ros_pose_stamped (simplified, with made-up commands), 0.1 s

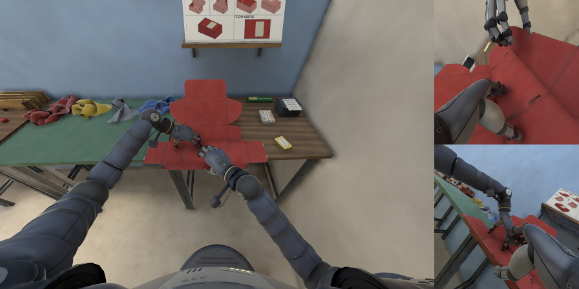R 456 53 939, 47 40 -78, 61 50 62, 59, tips 16 9 124, 21 82 126, 4 83 125, -12 84 121, -27 86 109. L 589 151 885, 19 -1 -98, -3 100 -2, 94, tips 15 8 124, 21 -102 125, 4 -101 125, -13 -101 122, -28 -101 104. Base. Head 1 49. Camera 123 0 1425, 66 1 -75, 1 -100 0
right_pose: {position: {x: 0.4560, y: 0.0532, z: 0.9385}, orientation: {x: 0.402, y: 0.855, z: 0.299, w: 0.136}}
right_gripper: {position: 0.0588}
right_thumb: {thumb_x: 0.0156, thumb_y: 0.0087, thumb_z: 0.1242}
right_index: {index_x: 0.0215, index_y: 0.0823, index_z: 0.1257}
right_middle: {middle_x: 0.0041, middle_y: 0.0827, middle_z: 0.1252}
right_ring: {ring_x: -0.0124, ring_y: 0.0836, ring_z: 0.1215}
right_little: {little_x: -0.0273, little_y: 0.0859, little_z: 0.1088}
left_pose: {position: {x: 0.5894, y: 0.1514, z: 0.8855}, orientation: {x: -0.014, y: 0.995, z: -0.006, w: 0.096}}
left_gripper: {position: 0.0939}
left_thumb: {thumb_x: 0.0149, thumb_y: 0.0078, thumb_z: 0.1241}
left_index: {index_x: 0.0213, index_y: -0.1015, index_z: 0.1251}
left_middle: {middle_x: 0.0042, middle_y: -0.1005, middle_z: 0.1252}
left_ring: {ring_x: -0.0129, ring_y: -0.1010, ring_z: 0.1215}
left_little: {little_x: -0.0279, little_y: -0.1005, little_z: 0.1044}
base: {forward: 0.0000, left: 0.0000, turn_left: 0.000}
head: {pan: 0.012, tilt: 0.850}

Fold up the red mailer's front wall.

right_pose: {position: {x: 0.4831, y: 0.0537, z: 0.9574}, orientation: {x: 0.402, y: 0.856, z: 0.297, w: 0.135}}
right_gripper: {position: 0.0444}
right_thumb: {thumb_x: 0.0147, thumb_y: 0.0130, thumb_z: 0.1242}
right_index: {index_x: 0.0216, index_y: 0.0817, index_z: 0.1257}
right_middle: {middle_x: 0.0042, middle_y: 0.0825, middle_z: 0.1253}
right_ring: {ring_x: -0.0124, ring_y: 0.0830, ring_z: 0.1215}
right_little: {little_x: -0.0272, little_y: 0.0859, little_z: 0.1088}
left_pose: {position: {x: 0.5892, y: 0.1546, z: 0.8654}, orientation: {x: -0.014, y: 0.996, z: -0.001, w: 0.087}}
left_gripper: {position: 0.0790}
left_thumb: {thumb_x: 0.0217, thumb_y: -0.0023, thumb_z: 0.1262}
left_index: {index_x: 0.0224, index_y: -0.0895, index_z: 0.1272}
left_middle: {middle_x: 0.0042, middle_y: -0.0998, middle_z: 0.1253}
left_ring: {ring_x: -0.0123, ring_y: -0.1013, ring_z: 0.1215}
left_little: {little_x: -0.0280, little_y: -0.1007, little_z: 0.1044}
head: {pan: 0.009, tilt: 0.850}
